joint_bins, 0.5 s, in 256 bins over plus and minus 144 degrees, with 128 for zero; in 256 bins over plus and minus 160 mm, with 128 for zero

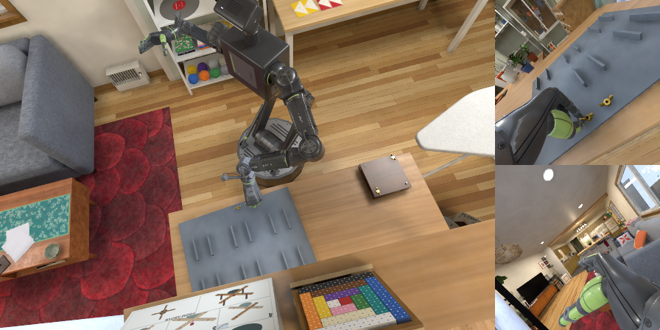R joints -24 26 72 142 86 -49 57, 316 -397 1211, 79 61 -8, 60 -73 32, 96, tips 15 -12 123, 21 106 124, 4 106 125, -13 107 122, -28 104 102. L joints 77 63 -98 105 42 -83 110, 481 390 877, 0 0 -100, -55 -84 0, 0, tips 15 -40 124, 17 -53 125, 6 -44 71, -10 -40 63, -21 -39 56. Torso joints 444. Base. Camera 643 790 2226, -19 -37 -91, -71 69 -14

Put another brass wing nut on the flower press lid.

128 128 128 128 128 128 128 255 128 128 128 128 128 128 128 128 128 128 128 128 128 128 128 131 129 129 130 130 125 126 0 128 128 128 128 129 127 128 128 125 128 128 126 128 128 126 128 128 128 128
